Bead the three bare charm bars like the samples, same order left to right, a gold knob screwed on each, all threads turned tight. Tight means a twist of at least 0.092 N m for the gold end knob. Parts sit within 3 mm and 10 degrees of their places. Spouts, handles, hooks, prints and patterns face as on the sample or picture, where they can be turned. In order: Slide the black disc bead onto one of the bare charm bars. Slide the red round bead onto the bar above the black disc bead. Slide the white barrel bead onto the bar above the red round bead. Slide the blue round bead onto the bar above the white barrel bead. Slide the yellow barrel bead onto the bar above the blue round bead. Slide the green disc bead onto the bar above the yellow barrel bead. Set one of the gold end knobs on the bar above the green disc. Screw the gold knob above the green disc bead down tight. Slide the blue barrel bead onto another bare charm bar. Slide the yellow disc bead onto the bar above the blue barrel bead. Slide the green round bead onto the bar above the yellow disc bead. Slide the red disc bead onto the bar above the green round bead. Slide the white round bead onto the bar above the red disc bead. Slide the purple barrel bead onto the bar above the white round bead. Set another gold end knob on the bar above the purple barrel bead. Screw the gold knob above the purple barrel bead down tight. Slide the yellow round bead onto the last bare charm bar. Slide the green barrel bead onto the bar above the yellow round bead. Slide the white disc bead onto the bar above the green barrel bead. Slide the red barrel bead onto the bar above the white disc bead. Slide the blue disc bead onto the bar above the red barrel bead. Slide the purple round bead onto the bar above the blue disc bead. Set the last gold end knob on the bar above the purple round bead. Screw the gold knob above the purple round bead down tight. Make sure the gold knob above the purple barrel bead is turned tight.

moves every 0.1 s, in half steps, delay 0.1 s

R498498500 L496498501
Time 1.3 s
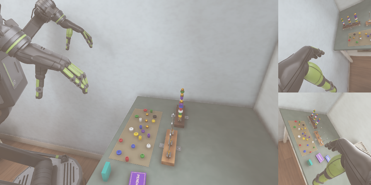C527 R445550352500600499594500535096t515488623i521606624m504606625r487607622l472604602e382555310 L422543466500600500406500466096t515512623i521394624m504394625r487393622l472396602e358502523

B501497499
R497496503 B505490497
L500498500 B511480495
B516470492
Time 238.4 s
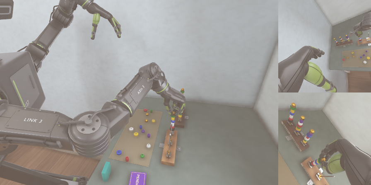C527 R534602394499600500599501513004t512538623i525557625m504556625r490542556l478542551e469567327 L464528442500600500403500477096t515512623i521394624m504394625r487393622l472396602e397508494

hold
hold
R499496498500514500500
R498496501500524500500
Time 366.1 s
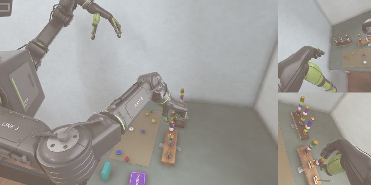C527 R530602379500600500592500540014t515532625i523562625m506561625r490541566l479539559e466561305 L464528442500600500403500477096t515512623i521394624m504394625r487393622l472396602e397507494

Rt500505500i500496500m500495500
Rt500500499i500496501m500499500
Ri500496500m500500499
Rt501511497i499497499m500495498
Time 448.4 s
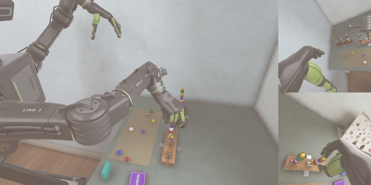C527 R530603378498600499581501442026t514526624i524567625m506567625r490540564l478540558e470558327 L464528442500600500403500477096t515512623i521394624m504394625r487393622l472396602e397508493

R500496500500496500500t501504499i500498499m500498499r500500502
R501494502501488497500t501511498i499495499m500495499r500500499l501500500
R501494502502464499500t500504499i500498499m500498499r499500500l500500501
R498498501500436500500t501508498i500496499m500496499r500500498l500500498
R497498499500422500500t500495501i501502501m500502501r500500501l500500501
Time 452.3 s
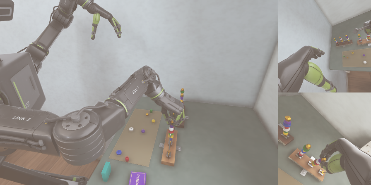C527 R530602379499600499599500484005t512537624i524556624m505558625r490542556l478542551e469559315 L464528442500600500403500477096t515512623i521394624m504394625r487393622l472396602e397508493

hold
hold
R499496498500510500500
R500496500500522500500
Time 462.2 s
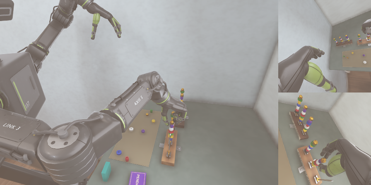C527 R530602379499600500592501539022t515528624i524565626m506565625r491540566l479539559e466560305 L464528441500600500403500477096t515512623i521394624m504394625r487393622l472396602e397508493

R498498501
Rt500504500i500494500m500495500
R497500499
R497500497t500504500i500494500m500495500
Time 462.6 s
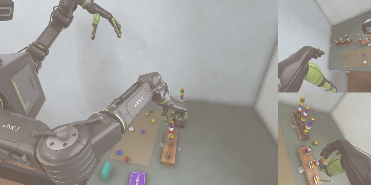C527 R530602379499600500592501540015t515531624i524561626m506562625r491541566l479539559e466560305 L464528442500600500403500477096t515512623i521394624m504394625r487393622l472396602e397508493

Rt500504500i500494500m500495500
Rt500504500i500494500m500495500
Rt500504500i499493499m500500499
Rt500503499i499496499m500497499
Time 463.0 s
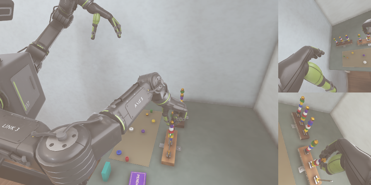C527 R530602379499600500592501540009t515534625i525555626m506559626r491541566l479539559e466560305 L464528442500600500403500477096t515512623i521394624m504394625r487393622l472396602e397508493

R497498499t501513496i498493497m499493497r499500498l500501498
Rt502517494i498492496m499490496r499500497l501500497
Rt502516494l501501497
Rt502516494i498491497m500491496r500500497l501501497
Rr500500497
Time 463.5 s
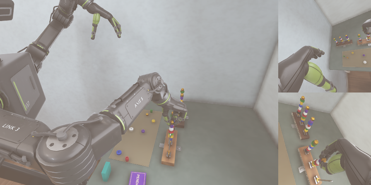C527 R530602379499600500592501540006t515536624i525555625m506558625r490540563l479540556e466560305 L464528442500600500403500477096t515512623i521394624m504394625r487393622l472396602e397508493

R497496499500504500500i497491497l500500498
R497496499500524500500r500500497l500500498
R497496499499544498500
R497496499499554498500r500501497l500501498
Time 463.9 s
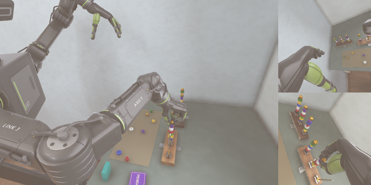C527 R530602379499600500596501528006t514536624i524555626m506558626r490540560l479540554e467560307 L464528442500600500403500477096t515512623i521394624m504394625r487393622l472396602e397508493

R499496498500552500500t504516495m499490496l500501498
R499496498500532500500t505517494m499488494r500501498
R499496496498512501500t506520493i498491497m499486494r500501498l500501499
Rt504522492i498491497m500485493
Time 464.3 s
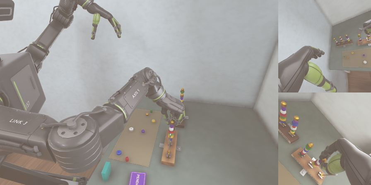C527 R530602379500600500600500499005t514536624i524552625m506559626r490541557l478541551e468560312 L464528442500600500403500477096t515512623i521394624m504394625r487393622l472396602e397508493

R498496494500500500500t504523491i498491496r500501499
Rr500501499
R499496496500502500500m498484492
R499496496500516500500
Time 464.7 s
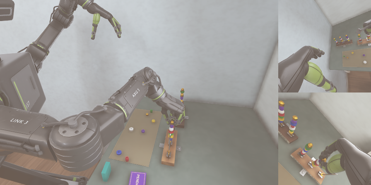C527 R530602379499600500600501498004t515536624i525552625m508559626r490543556l478542551e468560312 L464528442500600500403500477096t515512623i521394624m504394625r487393622l472396602e397508493

R498496494500528500500
R498496494500524500500e505492519
R498496494500514500500
Ri497494497
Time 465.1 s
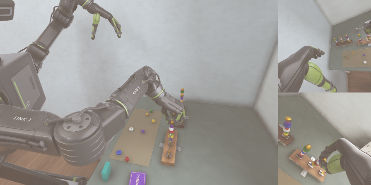C527 R530602379500600500598500483004t514536624i524551625m508559626r490543556l478542551e469559315 L464528442500600500403500477096t515512623i521394624m504394625r487393622l472396602e397508493

hold
hold
R499498496
hold
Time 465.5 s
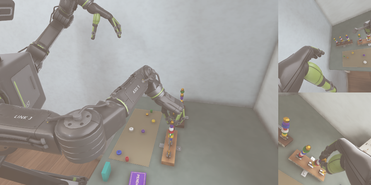C527 R530602379500600500598500482005t514536624i523552625m508560626r490543556l478542551e469559316 L464528442500600500403500477096t515512623i521394624m504394625r487393622l472396602e397508493

hold
Rt505522491m497482491
R498496494500498500500t503514495i499496499m498489495
R497496493500494500500t500502500i500499500m500498500
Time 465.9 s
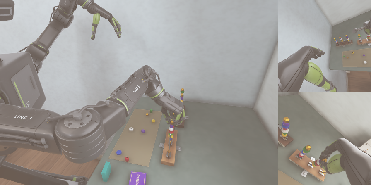C527 R530602379500600500598500482005t515536624i523552625m507560626r490543556l478542551e469559316 L464528442500600500403500477096t515512623i521394624m504394625r487393622l472396602e397508493

R499496492501490502500t499498500i500502500m501502500
R499496492501484502500t499496500i500503500m501504500
R497498493500472500500t500493499i500510500m501507499r500499502l500499501
R498498494500456500500t500493500i500512500m500506499r500497503l500500503
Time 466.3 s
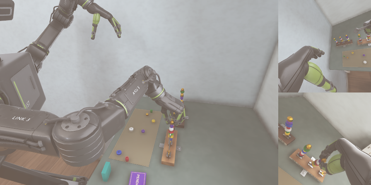C527 R530602379500600500600500494014t514532624i524558625m508564626r490542556l478542551e468559312 L464528442500600500403500477096t515512623i521394624m504394625r487393622l472396602e397508493

R497500497501442502500t501496500i500511499m499502499r500500505l500499504
R497498499500436500500i500505500r500499504l501497504
R500498500500446500500t500501500i500500501m499498500r500500506l501498505
R500496500502472499500m499499500r500499505
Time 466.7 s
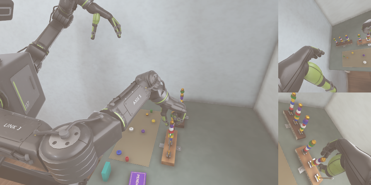C527 R530602378499600499593501536024t515528624i524567625m507566625r490540562l478539557e466561306 L464528441500600500403500477096t515512623i521394624m504394625r487393622l472396602e397508493

Ri500498500
R496498501r500500502l500500501
hold
Rt500504500i500495500m500495500
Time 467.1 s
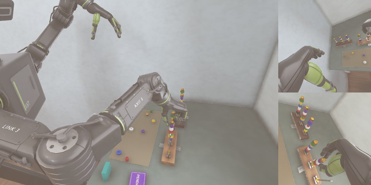C527 R530602379499600500592500539022t515529624i524565625m506566625r490540566l478539559e466561305 L464528442500600500403500477096t515512623i521394624m504394625r487393622l472396602e397508493

hold
R496498501t500504500i500495500m500495500
Rt500504500i500494500m500495500
Ri500494500m500495500
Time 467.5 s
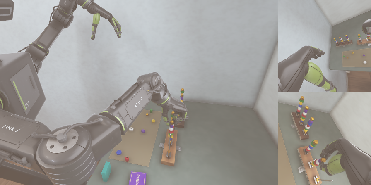C527 R530602379499600500592500539011t515533624i524559626m506560626r490540566l478539559e466561305 L464528442500600500403500477096t515512623i521394624m504394625r487393622l472396602e397508493

R497498499t500504501i500494500m500500499
Rt500502499i499498499m500497498
Rt501511496i498495497m500493497r500500498l501500499
Rt502517493i498492496m499490496r500500497l501500497
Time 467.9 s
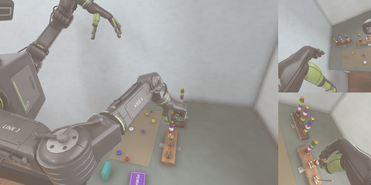C527 R530602379499600500592500539008t515535624i524556626m507559625r490540566l478539559e466561305 L464528442500600500403500477096t515512623i521394624m504394625r487393622l472396602e397508493

Rt502515494
Ri498492497r500500497l501500497
Rr500500497
R498496501500508500500l500501498
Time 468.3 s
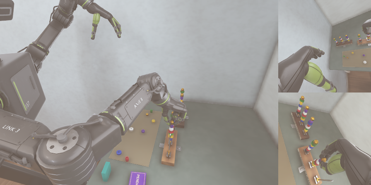C527 R530602379499600500592500539006t515536623i524556625m506558625r490540562l479539555e466561305 L464528442500600500403500477096t515512623i521394624m504394625r487393622l472396602e397508493

R497496499500530500500r500500497l500500498e505490513
R497496499500548500500
R498496501498554501500t502515495i498491497r500501497l500501498
R499494498498548501500t503514495i498493497l500501498
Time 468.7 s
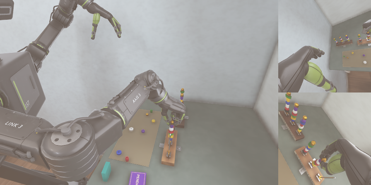C527 R530602379499600500599501510006t513536623i524555625m506558625r491540559l479540553e467560309 L464528442500600500403500477096t515512623i521394624m504394625r487393622l472396602e397508493

R499494498499526498500t505516494i498492497m500490495
R497496497499508498500t506519493i498491497m500488495r499501499l500501499
Rt505517494i498493497m500490496r499501499
Rt505519493i498491496m499489495
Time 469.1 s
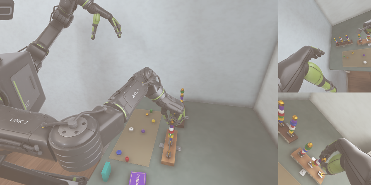C527 R530602379500600500600500498006t513536623i524555625m506559626r490542557l478541551e468559312 L464528442500600500403500477096t515512623i521394624m504394625r487393622l472396602e397508493

R499496498500506500500t506521492i497490496m499487494r500501499
R499496498500520500500i497489496
R499496498500534500500t506522492r500501499
R499496498500540500500e509488535
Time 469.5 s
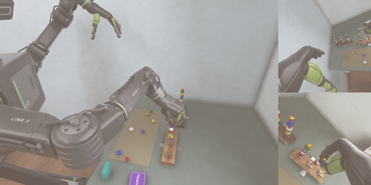C527 R530602379500600500599500485005t513536624i524555625m506558625r490542556l478541551e469559315 L464528442500600500403500477096t515512623i521394624m504394625r487393622l472396602e397508493

R499496496500536500500
R499494496500520500500t506521492i498491496m500489495
Ri498490496
R499496496t506522491m499487494
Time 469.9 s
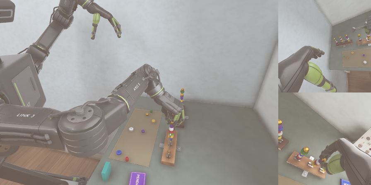C527 R530602379499600500595501469005t513536624i524554625m507558626r490543556l478541551e469558319 L464528442500600500403500477096t515512623i521394624m504394625r487393622l472396602e397509493

hold
R499496498500506500500
R499496498500520500500
R499496498500534500500
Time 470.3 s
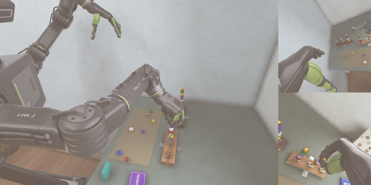C527 R530602379499600500593501462005t513536624i524554625m505557625r490543556l478541551e470558321 L464528442500600500403500477096t515512623i521394624m504394625r487393622l472396602e397509493

R499496498500542500500
R499496496500538500500
R499496496498522501500t508523491i497490496
hold
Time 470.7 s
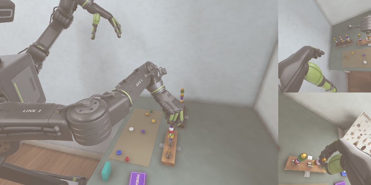C527 R530602379499600500581501441005t512536624i525553625m505558626r490543556l478541551e470558328 L464528442500600500403500477096t515512623i521394624m504394625r487393622l472396602e397509493

hold
R499496496500512500500
R497496497500524500500
R497496497500518500500
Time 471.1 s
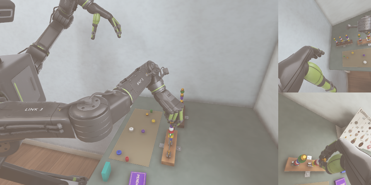C527 R530602379499600500575501433003t517537624i524553625m505558626r490543556l478541551e471558331 L464528442500600500403500477096t515512623i521394624m504394625r487393622l472396602e397509493

hold
hold
Rt503521491
R496496495500502500500
R498496494500514500500
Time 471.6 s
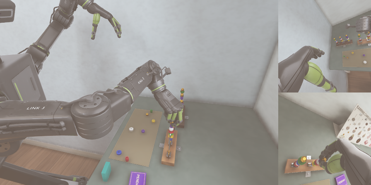C527 R530602379499600500573501431003t517537624i524553625m505558626r490543556l478541551e471558332 L464528442500600500403500477096t515512623i521394624m504394625r487393622l472396602e397509493

R498496494500524500500
R496496495500518500500t502521491m500487493
hold
hold
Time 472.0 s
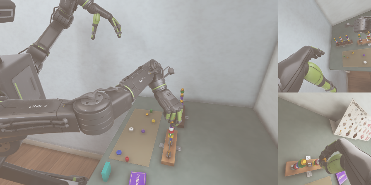C527 R530602380499600500564500423003t515538624i524552625m505558626r490543556l478541551e470559336 L464528442500600500403500477096t515512623i521394624m504394625r487393622l472396602e397509493

hold
R497498497500500500500
hold
hold
hold
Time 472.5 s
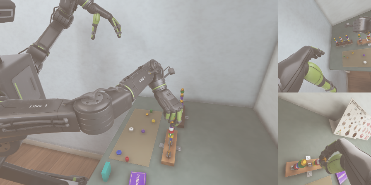C527 R530603380499600500563500423003t515538623i524552625m505558626r490543556l478541551e470559336 L464528442500600500403500477096t515512623i521394624m504394625r487393622l472396602e397509493

R498496494500496500500t502512496i498495498m501491496
R497494493500490500500t500502500i500499500m500498500
R497496493501484502500t500498500i500502500m500502500
R496496495501476502500t500497500i500504500m499504500
R496498495500454500500t500493499i501511500m500508499r500499501l500499501
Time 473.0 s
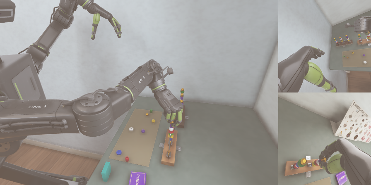C527 R530602379499600500570500428007t515535624i525554625m505560626r490543556l478541551e471559332 L464528442500600500403500477096t515512623i521394624m504394625r487393622l472396602e397509493

R496498495500432500500t500492500i501511500m501507500r500497503l501498503
R497500497501422502500t500495500i499510500m501503500r500498506l501498506
R497500499503422501500t500499501i498503500m501500500r500499504l500500504e490500427
R498500501503422501500r500500503l500500502
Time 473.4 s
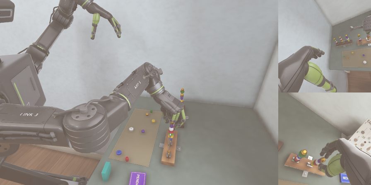C527 R530602379499600499595501470024t515528624i525567625m505566626r490540561l479539555e469559317 L463528441500600500403500477096t515512623i521394624m504394625r487393622l472396602e397509493

R498498501500422500500r500500502l500500502
R498498501500422500500r500500502
R497498499502428499500r500500502
R497498499502456499500r500500502l500500502
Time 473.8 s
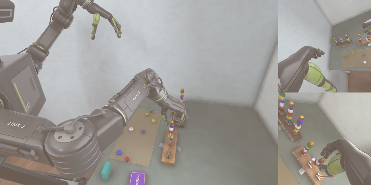C527 R530602379499600499596501527022t515529625i524566625m506566626r490540563l478539558e466561306 L464528442500600500403500477096t515512623i521394624m504394625r487393622l472396602e397509493

Rr500500502
R498496501500498500500r500500502
hold
Rl501500500
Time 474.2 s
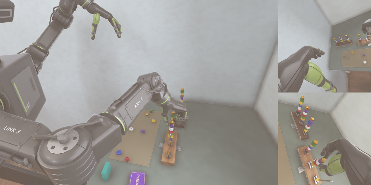C527 R530602379500600500592501540022t515529625i524566625m506566626r490540566l478539559e466561305 L464528442500600500403500477096t515512623i521394624m504394625r487393622l472396602e397509493

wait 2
R497500499
hold
R497500499
hold
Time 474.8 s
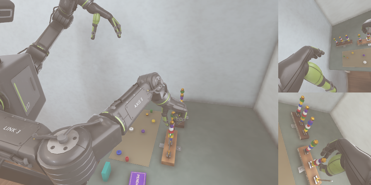C527 R530602379499600500592501539022t515529625i524566625m506566626r490540566l479539559e466562305 L464528442500600500403500477096t515512623i521394624m504394625r487393622l472396602e397509493

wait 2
R497496499t500506500i500496501m500494500
R497494499
Rt500506500i500495500m500494500
Rt500505500i500493500m500494500
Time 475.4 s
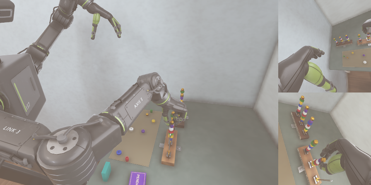C527 R530602378499600500592501539012t515534625i524562626m506560626r490540566l479539559e466562305 L464528442500600500403500477096t515512623i521394624m504394625r487393622l472396602e397509493

Rt500501500i500493500m500494500
Rt500502499i500497499m500498499
Rt501511496i499495497m500495497r500500499l500500499
Rt502521492i498492496m500492495r500500497l500500497
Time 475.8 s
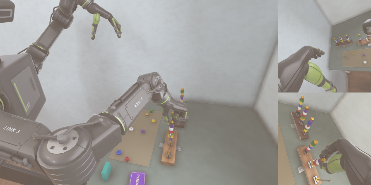C527 R530602379499600500592501539008t515535625i524558626m506558626r490540566l479539559e466561305 L464528442500600500403500477096t515512623i521394624m504394625r487393622l472396602e397509493

Rt503526489i497489495m500489494
Rr500500497l501500497
Rt504524490i498489496m499488494r500500497l501501498
R498496501500504500500r500500497l501501498
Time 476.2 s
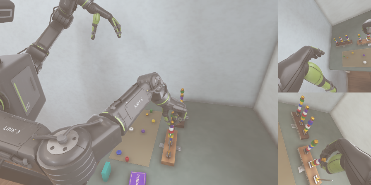C527 R530602378499600500592501539006t514537624i524557625m507558625r490540562l479540556e466562305 L464528442500600500403500477096t515512623i521394624m504394625r487393622l472396602e397509493

R498496501500524500500r500500497l500500498
R500496500500544500500e508486522
R500494500500554500500r500501497l500500498
R500494500500552500500
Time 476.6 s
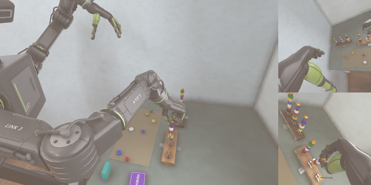C527 R530602378499600500599501513005t512537624i525557625m506556624r490540559l479540553e467560309 L464528442500600500403500477096t515512623i521394624m504394625r487393622l472396602e397510493

R498494501500532500500t507523491m500491496l500501498
hold
R498496501499502498500t509524491r499501499l500501499
Rt509521492m499492496l500501499
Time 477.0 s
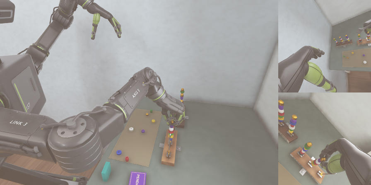C527 R530602378499600500600501499005t512537624i525557625m506556625r490541557l478541552e468560311 L464528442500600500403500477096t515512623i521394624m504394625r487393622l472396602e397509493

Rt509524490i497488495m499491495
R501496502500502500500r500501499
R501496502500516500500m500491496
R499496503500528500500m500492496r500501499
